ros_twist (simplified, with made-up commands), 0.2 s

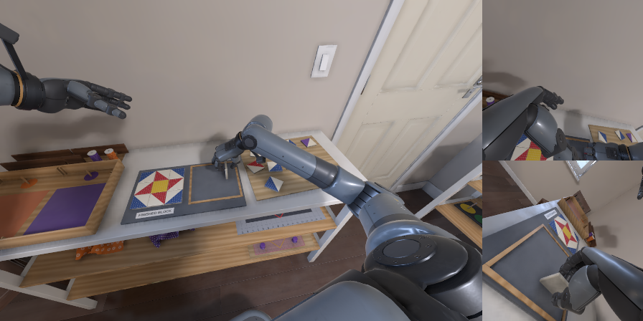R 590 -169 54, 28 -6 -96, 27 96 2, 26, tips 17 25 124, 25 67 125, 6 67 124, -13 40 66. L 608 78 338, -7 -81 -58, -99 -3 17, 96, tips 17 13 122, 29 -106 124, 6 -107 125, -18 -107 121. Camera 127 -33 530, 68 -29 -68, -39 -92 0

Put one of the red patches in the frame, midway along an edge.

right_twist: {linear: {x: 0.000, y: 0.000, z: 0.000}, angular: {x: 0.00, y: 0.00, z: 0.00}}
right_gripper: {position: 0.025}
right_thumb: {thumb_x: 0.000, thumb_y: -0.007, thumb_z: 0.004}
right_index: {index_x: 0.000, index_y: 0.010, index_z: 0.002}
right_middle: {middle_x: 0.000, middle_y: 0.010, middle_z: 0.002}
right_ring: {ring_x: 0.001, ring_y: 0.000, ring_z: 0.005}
left_twist: {linear: {x: 0.000, y: 0.000, z: 0.000}, angular: {x: 0.00, y: 0.00, z: 0.00}}
left_gripper: {position: 0.096}
left_thumb: {thumb_x: 0.000, thumb_y: 0.000, thumb_z: 0.000}
left_index: {index_x: 0.000, index_y: 0.000, index_z: 0.000}
left_middle: {middle_x: 0.000, middle_y: 0.000, middle_z: 0.000}
left_ring: {ring_x: 0.000, ring_y: 0.000, ring_z: 0.000}
